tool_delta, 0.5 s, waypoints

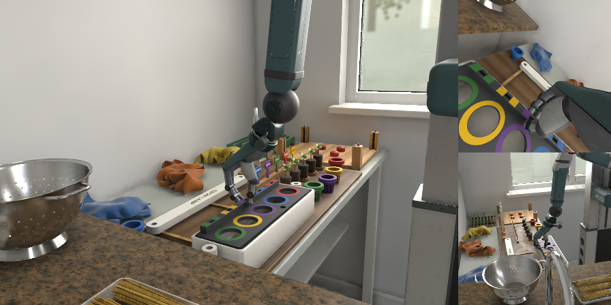R 20 328 806, 10 99 -7, -83 12 54, 11, tips 15 33 124, 21 58 125, 4 59 125. Base. Camera 427, -1 26 97, 100 4 0

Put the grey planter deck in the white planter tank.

R500498501499500500507t500495500i500504500m500505500 B500500500
